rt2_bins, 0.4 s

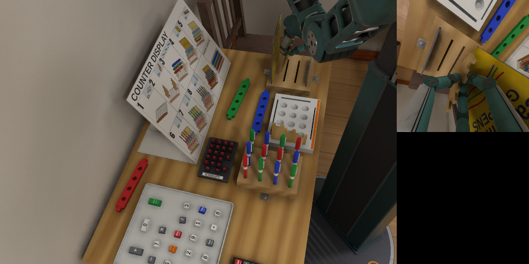R -71 -402 111, 18 -18 -97, 67 -69 25, 1, tips 0 -13 152, 6 4 152, -5 3 152. Base. Camera 517 260 936, -20 -54 -82, -87 48 -11

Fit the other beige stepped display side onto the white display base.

0 126 138 128 129 133 156 219 128 134 124 121 124 120 136 124 120 128 128 128
